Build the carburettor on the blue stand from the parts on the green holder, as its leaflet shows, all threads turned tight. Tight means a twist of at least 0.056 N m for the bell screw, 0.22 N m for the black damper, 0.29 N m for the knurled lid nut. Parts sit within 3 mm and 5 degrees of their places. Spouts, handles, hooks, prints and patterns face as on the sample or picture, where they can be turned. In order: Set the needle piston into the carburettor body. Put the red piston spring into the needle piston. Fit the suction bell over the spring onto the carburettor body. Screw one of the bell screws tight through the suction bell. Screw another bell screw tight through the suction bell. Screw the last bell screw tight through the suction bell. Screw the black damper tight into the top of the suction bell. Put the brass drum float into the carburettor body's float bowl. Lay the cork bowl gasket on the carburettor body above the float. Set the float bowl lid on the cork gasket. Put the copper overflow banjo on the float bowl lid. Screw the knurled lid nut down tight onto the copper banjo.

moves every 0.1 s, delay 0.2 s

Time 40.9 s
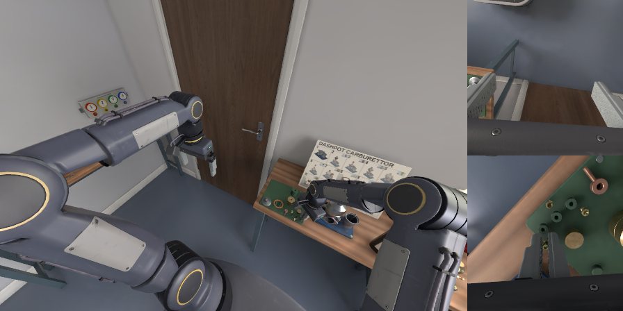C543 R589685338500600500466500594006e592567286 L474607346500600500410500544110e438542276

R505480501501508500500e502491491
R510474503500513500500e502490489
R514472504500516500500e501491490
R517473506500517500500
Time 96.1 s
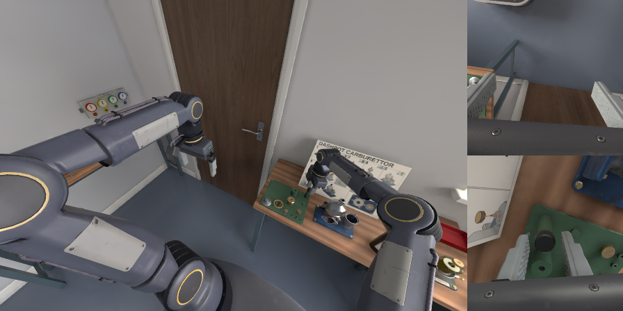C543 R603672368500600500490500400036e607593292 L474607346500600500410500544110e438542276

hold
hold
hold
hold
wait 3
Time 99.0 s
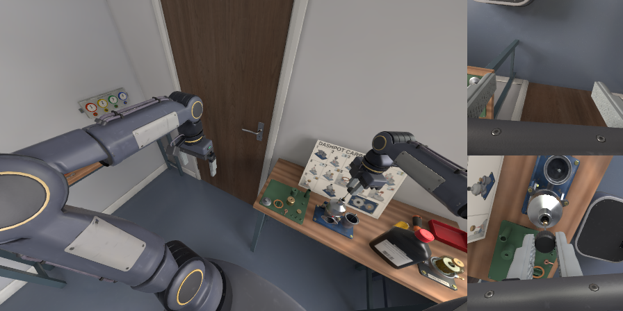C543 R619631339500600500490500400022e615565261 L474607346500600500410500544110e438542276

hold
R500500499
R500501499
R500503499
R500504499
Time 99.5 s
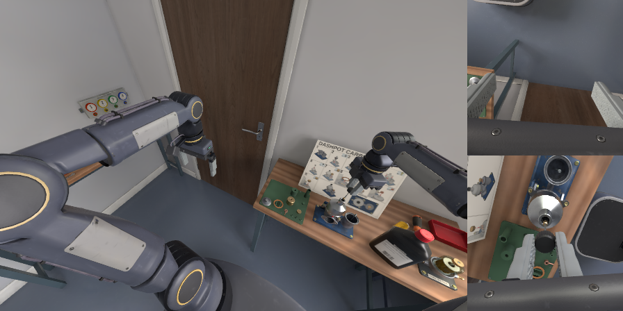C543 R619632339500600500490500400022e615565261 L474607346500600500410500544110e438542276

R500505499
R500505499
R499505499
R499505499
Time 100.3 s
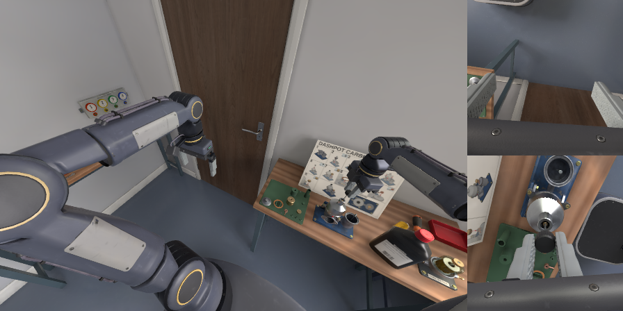C543 R619637339500600500490500400022e616566262 L474607346500600500410500544110e438542276

R500505499
R500505499
R500504499
R500504499
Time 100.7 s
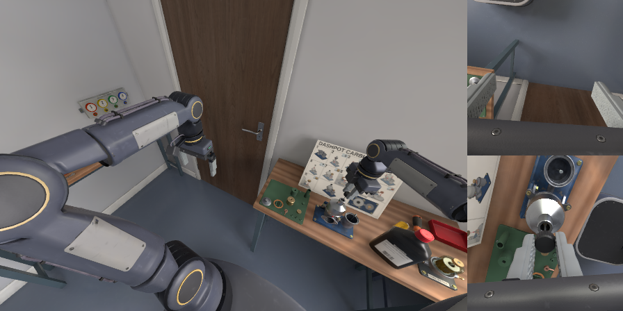C543 R619639339500600500490500400022e616567262 L474607346500600500410500544110e438542276

R500505499
R500505499
R499505499
R499505499
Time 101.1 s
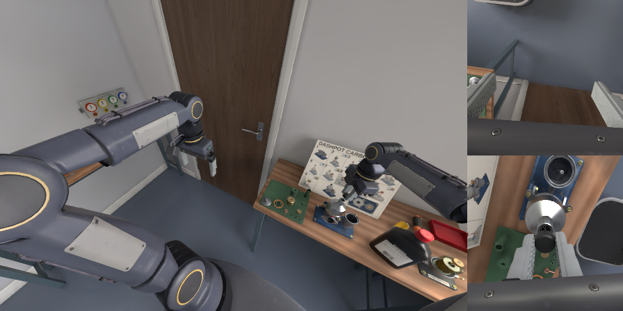C543 R619642339500600500490500400022e617568262 L474607346500600500410500544110e438542276

R500504499
R500504499
R500505499
R500505499
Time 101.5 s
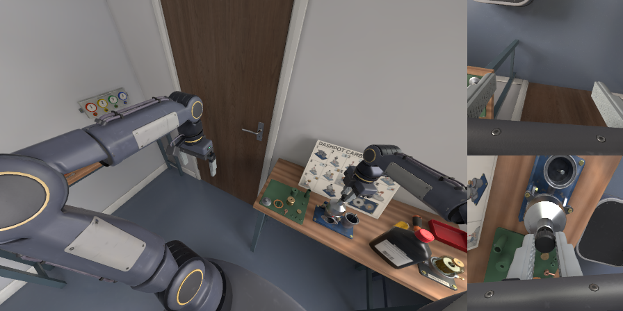C543 R619644339500600500490500400022e617568262 L474607346500600500410500544110e438542276

R499505499
R499504499
hold
hold
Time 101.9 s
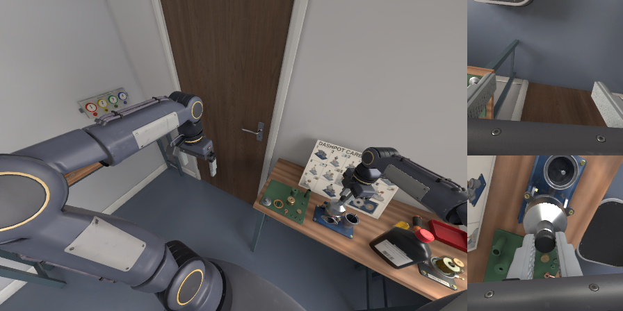C543 R619646339500600500490500400022e617569263 L474607346500600500410500544110e438542276

R500501499500520500500
R500501499500541500500
R500501499500548500500
R500501499500549500500
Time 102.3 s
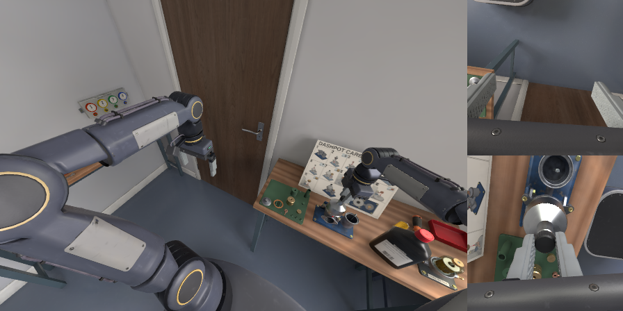C543 R619646339500600500462500408022e616568263 L474607346500600500410500544110e438542277

R500501499500549500500e494496502
R500502499500548500500
R500502499500548500500
R500502499500549500500
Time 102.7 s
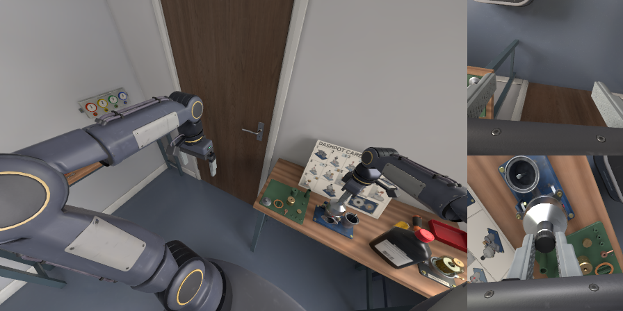C543 R619646339500600500410500457022e613565264 L474607346500600500410500544110e438542277

R500502499501550500500
R500502499501546500510
R500502499500529500505
R500501499500511500500
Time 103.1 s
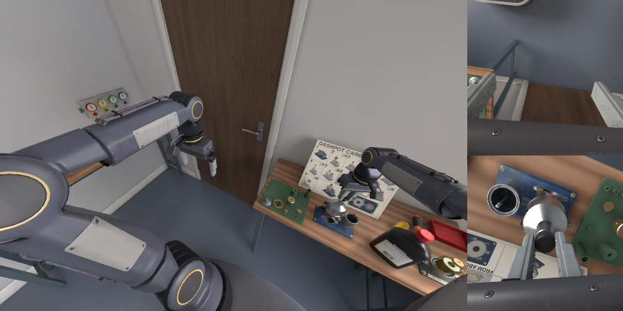C543 R619646339500600500403500526022e609562266 L474607346500600500410500544110e438542277

hold
hold
hold
hold
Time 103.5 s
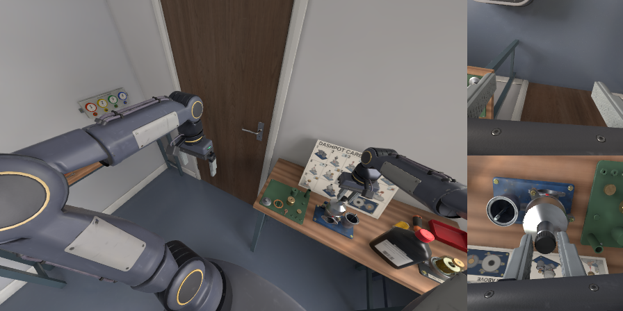C543 R619647339500600500406500535027e608562266 L474607346500600500410500544110e438542276

hold
R500500493
R502500490
R506499503
R508499516
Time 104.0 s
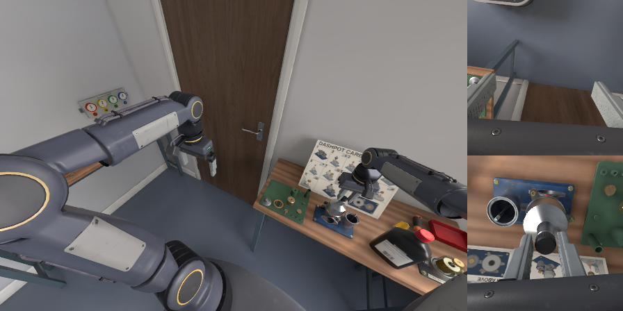C543 R619647338500600500406500535028e608561264 L474607346500600500410500544110e438542276

R503499514
R494499503
R488499488
R490499478
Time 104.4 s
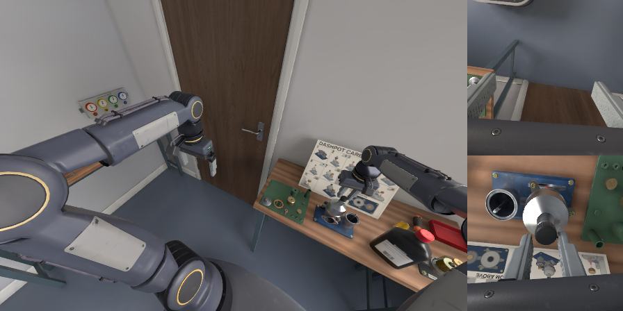C543 R620647342500600500406500535027e608563268 L474607346500600500410500544110e438542276

R497499483
R508499495
R513500510e507511509
R511500520
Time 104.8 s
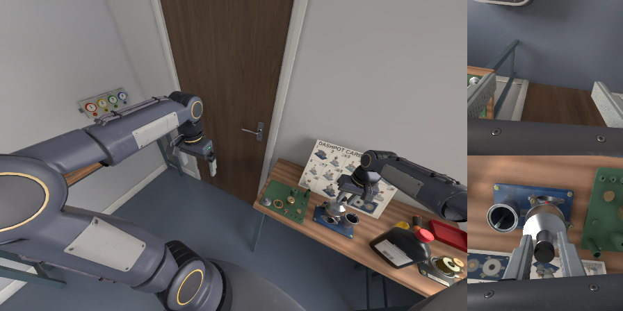C543 R619647336500600500406500535027e608560264 L474606346500600500410500544110e438542277

R503500515
R492500504
R486499488
R488498478
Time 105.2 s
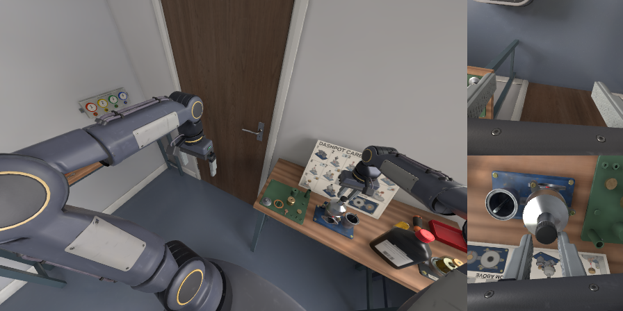C543 R620647342500600500406500535027e608564268 L474607346500600500410500544110e438542276

R497498483
R508498495
R513499510
R512500520
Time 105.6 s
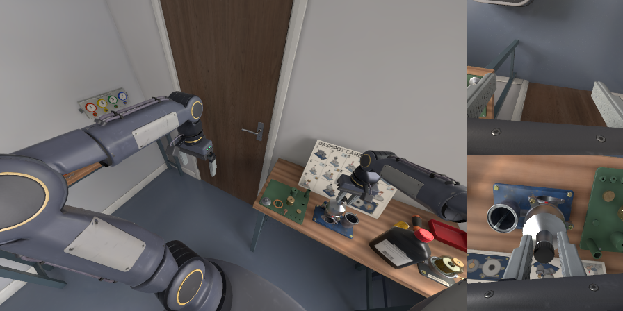C543 R619647336500600500406500535027e609561264 L474607346500600500410500544110e438542276

R503500516
R492500504
R486500488
R488499478
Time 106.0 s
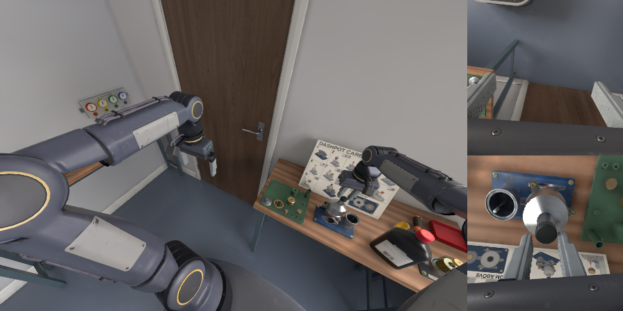C543 R620647342500600500406500535027e608563268 L474607346500600500410500544110e438542276

R497499483
R508499494
R513499510
R512500520
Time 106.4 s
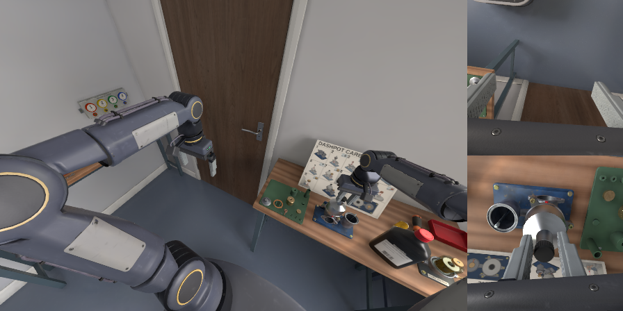C543 R619647336500600500406500535027e608560264 L474607346500600500410500544110e438542277

R503500515
R492500503
R486499488
R488499479
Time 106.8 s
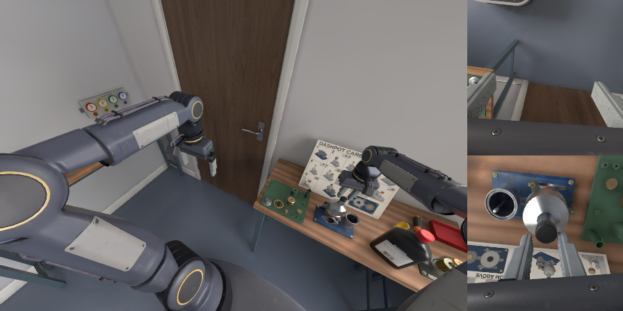C543 R620647342500600500406500535027e608563268 L474607346500600500410500544110e438542276

R496499482
R507499493
R513499509e508511508
R512500520
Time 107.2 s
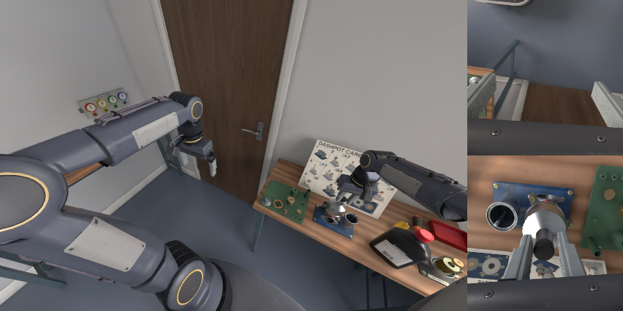C543 R619647336501600501406500535027e608560264 L474607346500600500410500544110e438542276

R504500517
R493500505
R486499489
R488499479
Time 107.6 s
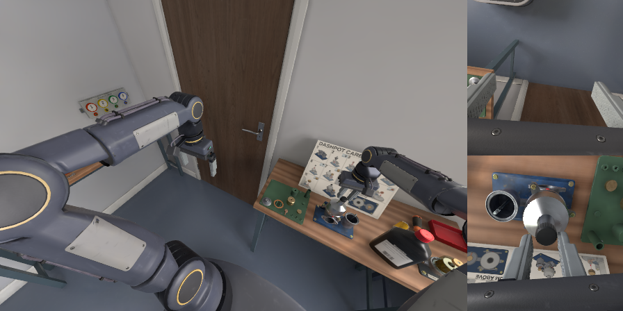C543 R620648342500600500406500535027e609564268 L474607346500600500410500544110e438542276

R494499487
R503499502
R505499507
hold
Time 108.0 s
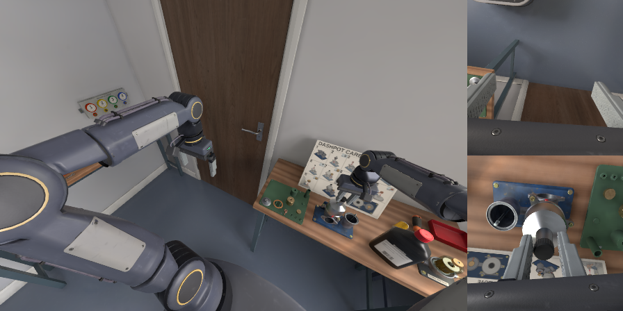C543 R618648338501600500406500535027e608562265 L474607346500600500410500544110e438542276

hold
hold
R500499499500500500491
hold
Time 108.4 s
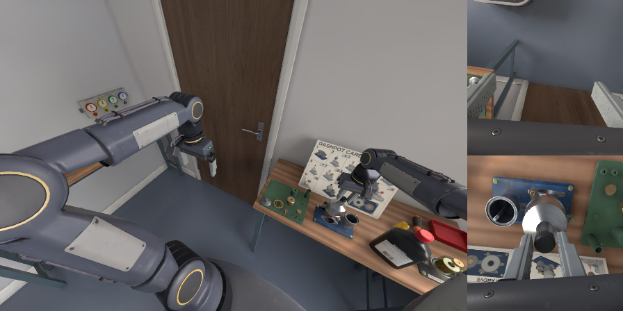C543 R619648339500600500406500535027e609562266 L474607346500600500410500544110e438542276

hold
hold
hold
R500500499500500500494
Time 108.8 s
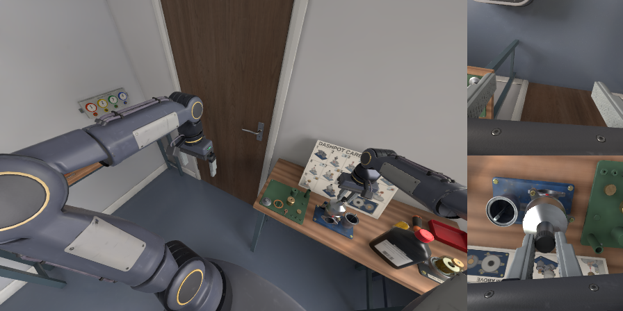C543 R619648339500600500406500535022e609562266 L474607346500600500410500544110e438542276

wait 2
R500499499500504500500
R500499499500511500500
R500499499500516500500
R500499499500518500500
R500499499500514500500
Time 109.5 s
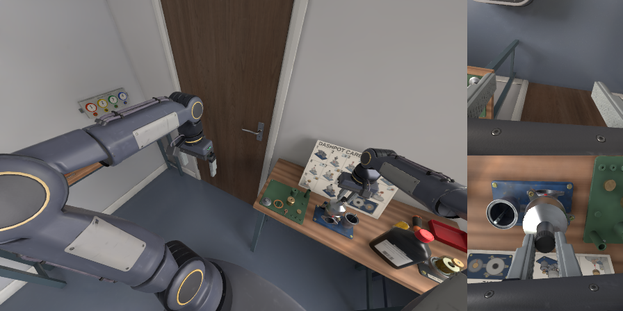C543 R619648339500600500412500547022e608562266 L474607346500600500410500544110e438542276

R500499499500507500500
hold
hold
R500499499501503500514
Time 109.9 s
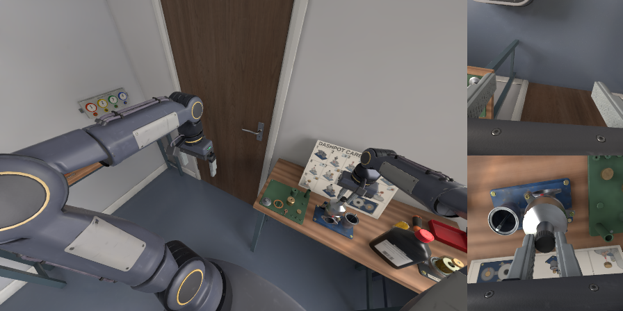C543 R619648339500600500417500556022e607562267 L474607346500600500410500544110e438542276

hold
hold
hold
hold
R499500499
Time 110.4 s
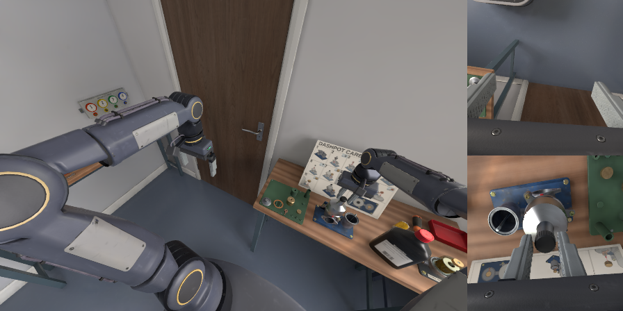C543 R619647339500600500418500558036e607561266 L474607346500600500410500544110e438542276

hold
hold
hold
R500491499
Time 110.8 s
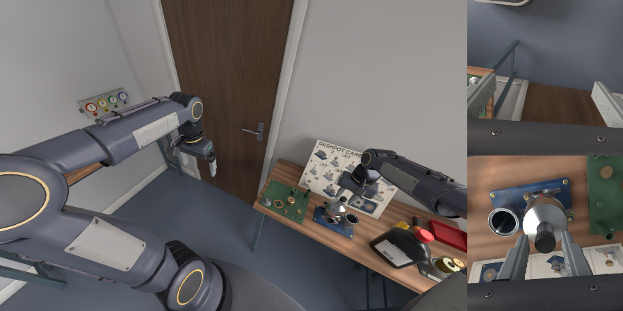C543 R619648339500600501419500558036e607561266 L474607346500600500410500544110e438542276

R498483500
R486479506500504500500
R473482512500507500500
R463493517500508500500
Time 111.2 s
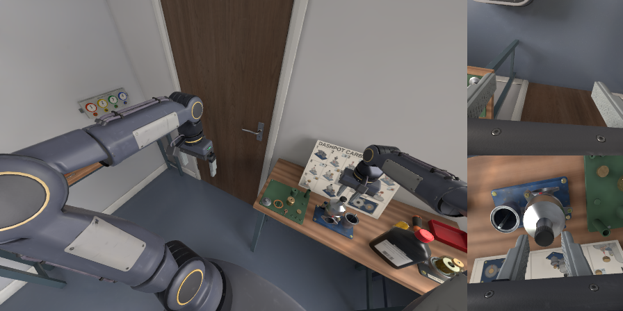C543 R617642340500600501420500560036e605560266 L474607346500600500410500544110e438542277

R459506519500509500500
R458513519499509500500
R459516519500509500513
R462522517501509500500e487511522
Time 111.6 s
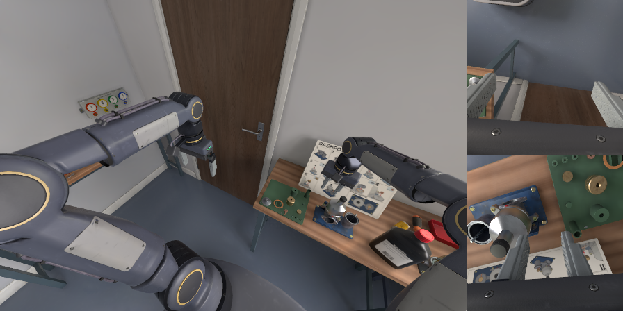C543 R600643349500600500429500570036e598560274 L474607346500600500410500544110e438542276

R465527516500509500500e488515523
R470533514500508500500
R476538511501508500500
R483542507501509501500
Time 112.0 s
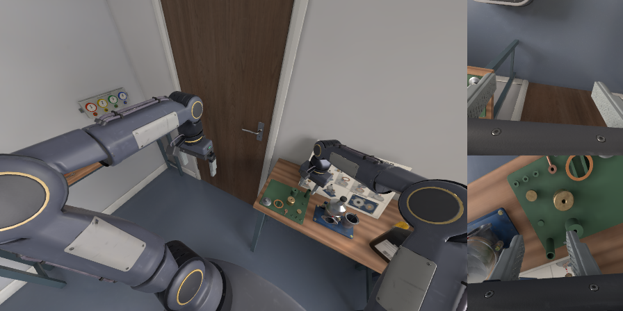C543 R585655356501600500439501579049e592566284 L474607346500600500410500544110e438542276

R489542504500509501500
R494535502500507500500
R498525500501504500500
R500513499501502500500
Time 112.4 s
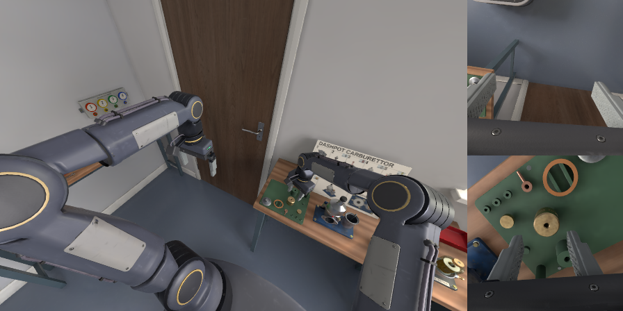C543 R579673359500600499449501586049e589574292 L474607346500600500410500544110e438542276

hold
hold
hold
R500503499
R500507499
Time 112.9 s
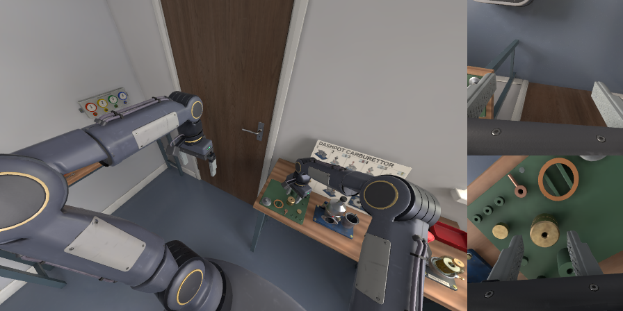C543 R579676359500600500451500587049e589575293 L474607346500600500410500544110e438542276

R500510499
R500511499
R501507499
R501502499
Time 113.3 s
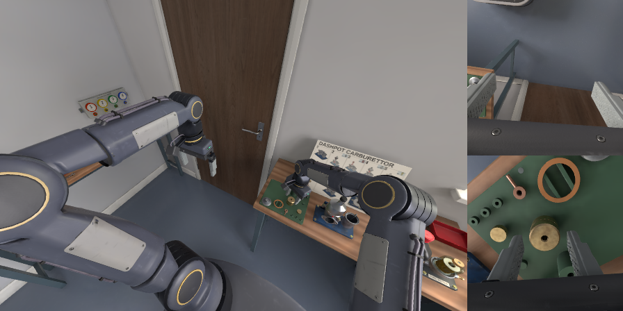C543 R579680359500600500451500587049e589577295 L474607346500600500410500544110e438542276

hold
R500499498500500500485
hold
R500499499
hold
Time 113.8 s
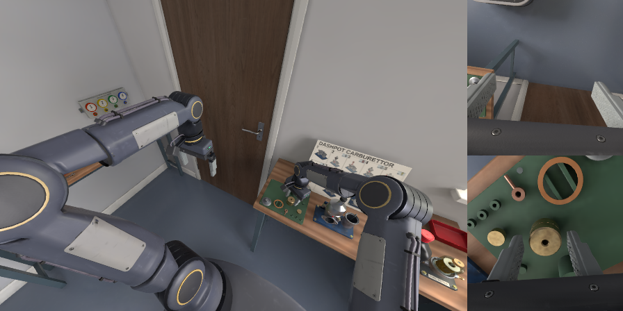C543 R579681359500600500451500587049e589577295 L474607346500600500410500544110e438542276

hold
hold
hold
hold
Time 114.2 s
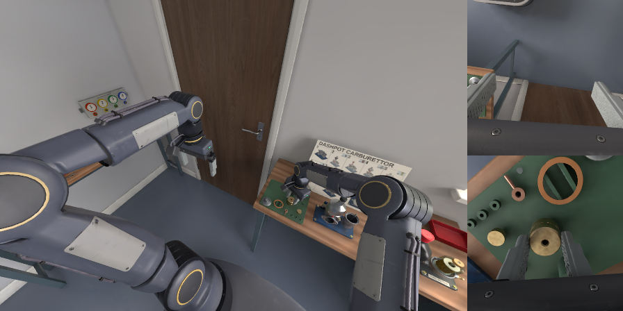C543 R579681359500600500451500587036e589578295 L474607346500600500410500544110e438542276

R500497499
R501493497
R507483488500502500500
R514475477500503500500
R520475467500504500500
R523478461500504500500
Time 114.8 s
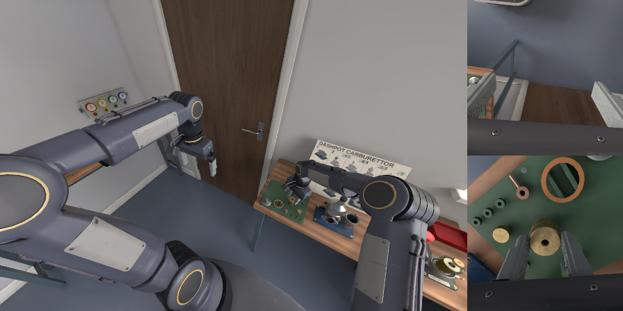C543 R581676355500600500453500588036e591571289 L474607346500600500410500544110e438542276

R525480458500504500500e518475464
R526481458500505500500
R528481459500505500500
R530481460499504500500
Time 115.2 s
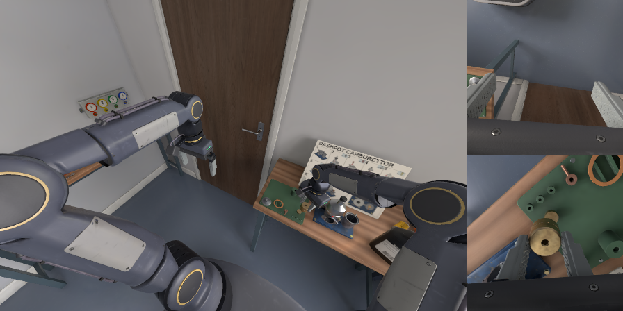C543 R591667339500600501458500591036e597560274 L474607346500600500410500544110e438542276

R534480464499504500500
R538480472500505500500
R542481485500505500500
R546482497499504500500
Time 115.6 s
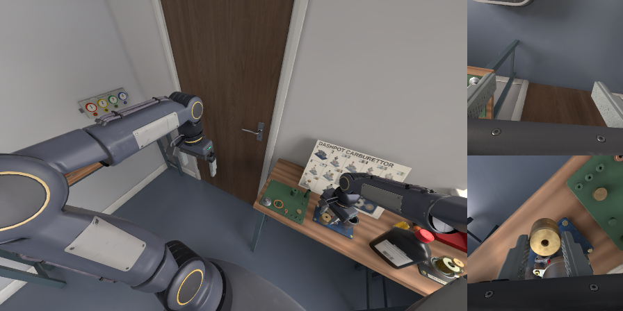C543 R605658323500600501465500594036e601553258 L474607346500600500410500544110e438542277

R545486511499504500500
R544490520500505500500
R536497520500504500500
R528503515500503500500
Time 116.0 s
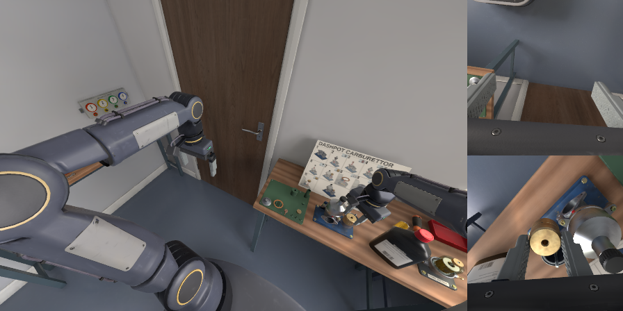C543 R625651324500600500471500596036e606556259 L474607346500600500410500544110e438542277

R515504508
R504502502
R500500499
hold
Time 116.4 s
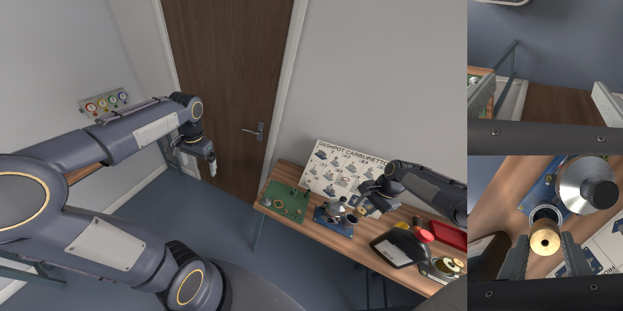C543 R635652330499600500475500597036e609561264 L474607346500600500410500544110e438542276

hold
hold
R499501499
R499503499
R499510499
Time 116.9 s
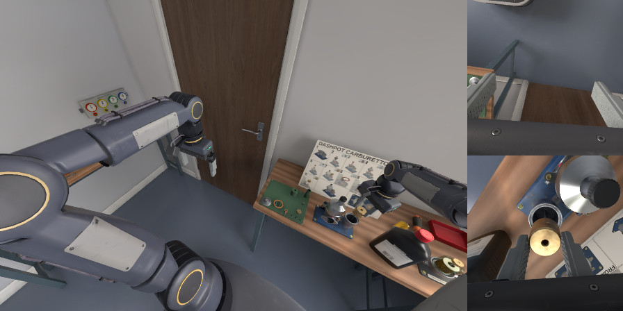C543 R635653330500600500475500597036e609561264 L474607346500600500410500544110e438542276

R499516499
R500519499
R500519499
R499519500
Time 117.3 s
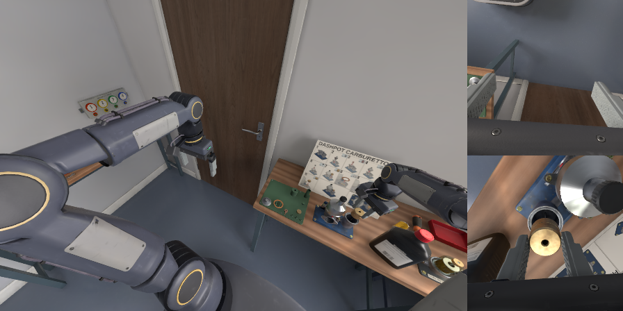C543 R635658330500600500475500597036e610563266 L474607346500600500410500544110e438542276

R499519500
R500516499e506508503
R500513499
R499507499
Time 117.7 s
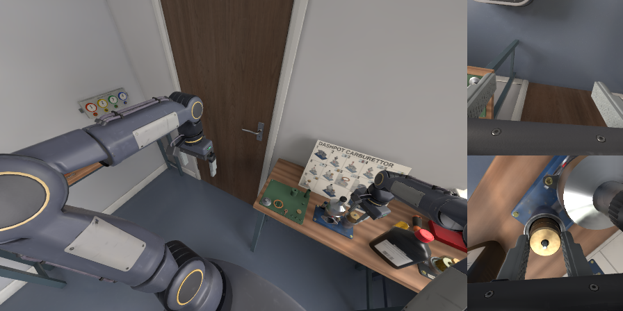C543 R635667330500600500475500597036e612567268 L474607346500600500410500544110e438542276

hold
hold
R500499499
R500499499500500500508
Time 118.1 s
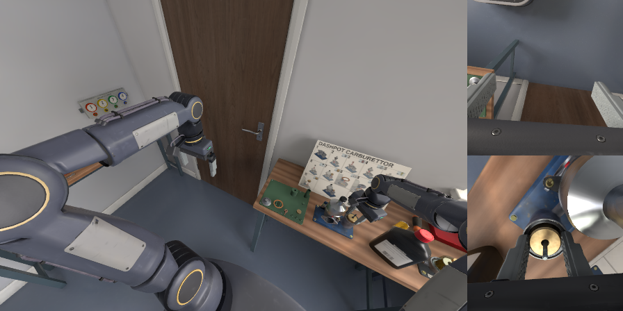C543 R635670330500600500475500597036e612567268 L474607346500600500410500544110e438542276

hold
hold
hold
hold
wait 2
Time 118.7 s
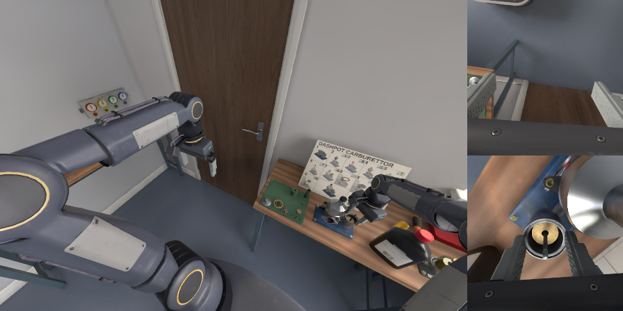C543 R635670330500600500475500597044e612568268 L474607346500600500410500544110e438542276

hold
R500496499
R499490498
R493479489501497500500
R485472477501494500500
R476479466500492500500
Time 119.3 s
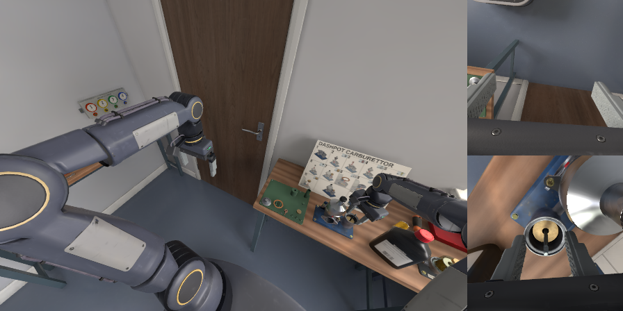C543 R634665328500600500473500596044e611564265 L474607346500600500410500544110e438542276

R468494464499492500500
R459505478500492500500
R451511497500492500500
R451513514499492500500
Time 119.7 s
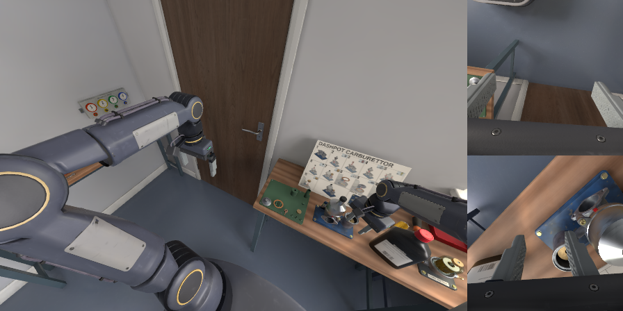C543 R620661316500600501462499592044e606554255 L474607346500600500410500544110e438542277

R452513523499492500500
R454512529500492500500e491511530
R457512532501492500512
R460512533501492500500
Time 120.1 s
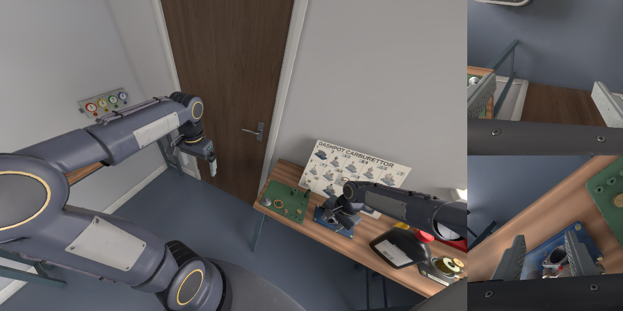C543 R599667325501600500451500587044e601556266 L474607346500600500410500544110e438542277

R459512534500492500500
R459512534500492501500
R459513535500492501500
R461514534501492500500
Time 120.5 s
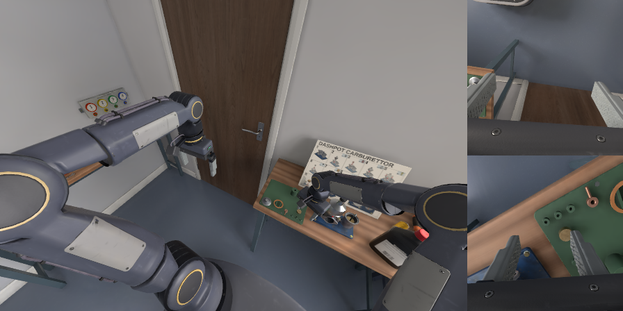C543 R581673340500600500440500580056e594564281 L474607346500600500410500544110e438542276

R463515532501492500500
R471516525501493500500
R480515517501495500500
R491508507
